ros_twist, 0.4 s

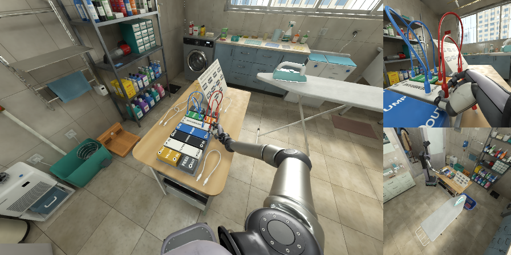R 617 -305 844, 68 55 -48, 71 -65 27, 6, tips 21 27 91, 15 54 92, 6 38 53, -8 36 47. Base. Head -18 48. Camera 126 -27 1463, 64 -21 -74, -31 -95 0

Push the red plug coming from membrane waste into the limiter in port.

twist: {linear: {x: 0.000, y: 0.000, z: 0.000}, angular: {x: 0.00, y: 0.00, z: 0.00}}
gripper: {position: 0.012}
thumb: {thumb_x: -0.017, thumb_y: -0.007, thumb_z: 0.000}
index: {index_x: 0.000, index_y: 0.007, index_z: -0.003}
middle: {middle_x: 0.000, middle_y: -0.002, middle_z: 0.021}
ring: {ring_x: 0.000, ring_y: -0.005, ring_z: 0.017}
cmd_vel: {linear: {x: 0.000, y: 0.000}, angular: {z: 0.000}}
head: {pan: 0.00, tilt: 0.00}
